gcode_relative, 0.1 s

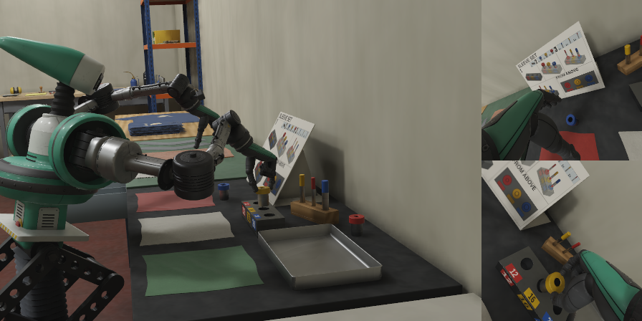R 554 -288 121, -1 -13 -99, 99 -12 1, 22, tips 15 20 124, 15 70 125, 6 45 63, -10 43 56, -22 42 51. L 572 9 215, 0 0 -100, -100 0 0, 96, tips 15 12 123, 21 -106 124, 4 -106 125, -13 -107 122, -28 -104 102. Base. Camera -471 -1638 526, 56 80 -19, 81 -58 -5

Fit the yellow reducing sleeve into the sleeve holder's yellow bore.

T1 G91 G1 X0.0 Y-0.1 Z-3.6 A0.0 B0.0 C0.0 S7.5
T1 M100 (thumb) -1.1 0.0 0.0
